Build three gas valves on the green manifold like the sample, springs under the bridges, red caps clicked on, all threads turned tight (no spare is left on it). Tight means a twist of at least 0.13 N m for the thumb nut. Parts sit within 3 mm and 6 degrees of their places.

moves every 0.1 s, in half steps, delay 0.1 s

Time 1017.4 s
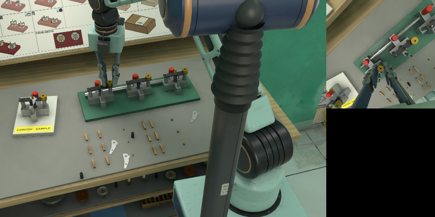C542 R465722526500600500594500465019e519616467

R500498498500614500500
R498498498500616498500
R498498500500614498500
R498498500500614500500
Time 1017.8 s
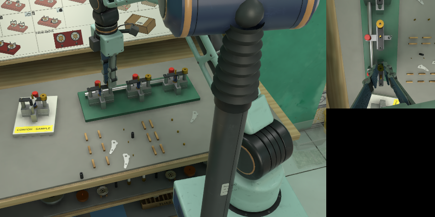C542 R465722526500600500533500406019e514616462

R500498500500614500500
R500498500500612500500
R498496500500606498500
R498496500500566498500
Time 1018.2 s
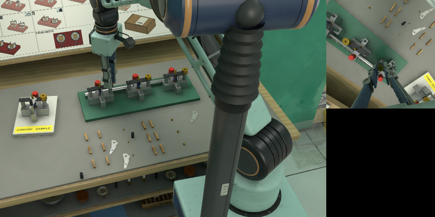C542 R465722526500600500450500414019e509617459

hold
hold
hold
R500496500502452502510
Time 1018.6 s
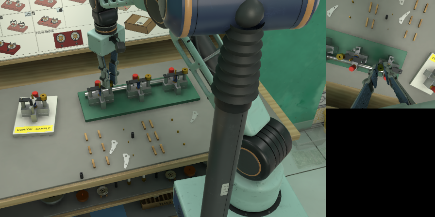C542 R465722526501600500434500425019e508617458

R500496500500402502506
R500498500500386500500
R500504500500386500500e529498523
R502502498500386500500
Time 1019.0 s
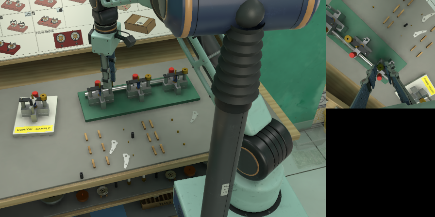C542 R465721526500600500497500400025e513616462

R502500500500386500500
R500500500500386502500
R500500500500386502500
R502500500500388500500
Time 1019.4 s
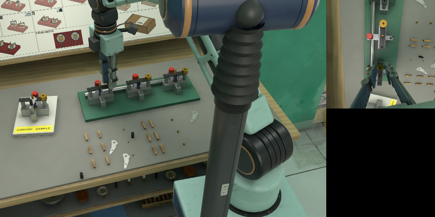C542 R465722526500600500574500433025e518616466

R500500500500384500500
R500500502500384500500
R500500500500386500500
R500502500500388500500
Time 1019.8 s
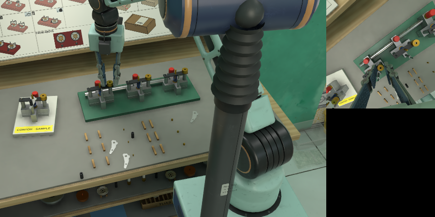C542 R465721526500600501599500515025e523617470

R500502500500386500500
R500500500498386500500
R500498500500388500500e526512525
R500500500500386502500
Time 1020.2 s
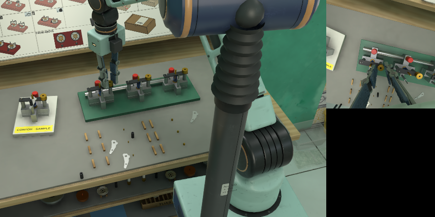C542 R465722526500600500552500585025e528619475

R502500498500386500500
R500500500500384500500
R498502500500384500500
R500500500500386500500
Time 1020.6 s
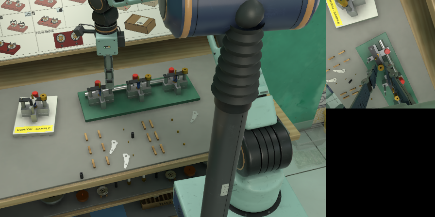C542 R465722526500600500468500595025e533622479

R500500500500386500500
R500500500500386500500
R500500500500392500500
R500500500500434502500
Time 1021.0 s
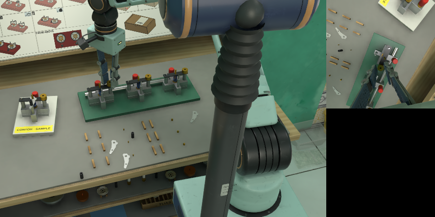C542 R465722526500600500412500547025e536624482

hold
hold
hold
R500500500500548498489e493496495
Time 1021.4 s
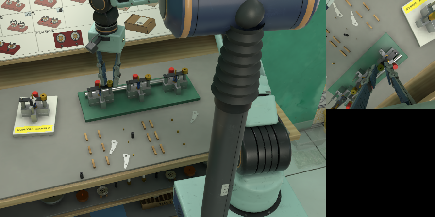C542 R465722526500600500402500519025e538625484

R500500500500596498500
R498500500500614500500
R500500500500614500500
R500500500500614500500
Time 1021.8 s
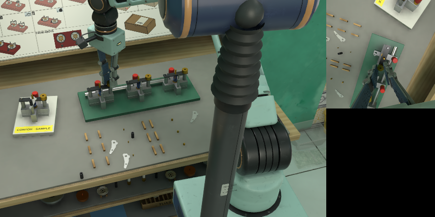C542 R465722526500600500428500570020e535623481

R500500500500614500494
R500500500500614498500
R500500500498614498500
R500500500500616500500
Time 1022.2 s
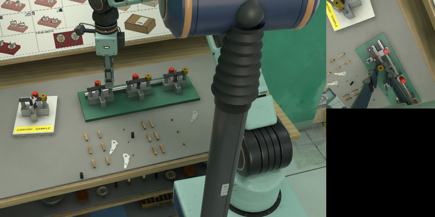C542 R465722526500600500507500600019e530620476

R500500498500614500500e483490483
R500500498500614500500
R500500498500616498500
R500500498498614498500
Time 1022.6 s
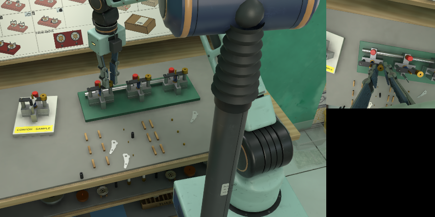C542 R465722526500600500587500549019e524617471

R500500498498614500500
R500498498500616500500
R500498498500614498500
R498498498500616498500
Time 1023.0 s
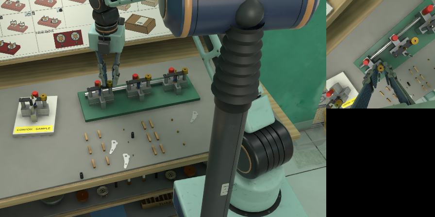C542 R465722526500600500597500476019e520616468

R498498498500616498500
R498498498500614500500e482500485
R498498500500614500500
R498498500500614500500
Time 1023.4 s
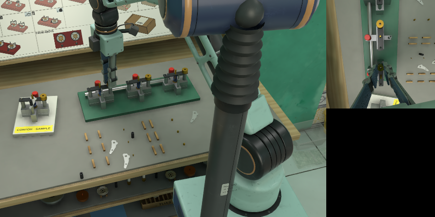C542 R465722526500600500534500406019e514616463

R498498500500616498500
R498498500500614498500
R498498500500604500500
R498498500500568500500
